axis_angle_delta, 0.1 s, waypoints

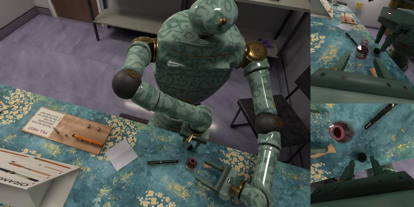R 438 -5 803, 0 0 -100, -33 -94 0, 46. L 555 35 803, -55 -77 -31, -81 58 0, 70. Base. Camera 811 -174 1563, -62 1 -79, -3 100 3

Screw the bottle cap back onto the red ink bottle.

right position: 0.0 0.0 0.0; rotation: -0.02 -0.05 -1.00 0.1
left position: 0.1 0.0 -0.1; rotation: 0.29 0.23 0.93 0.5
base: 0.0 0.0 0.0
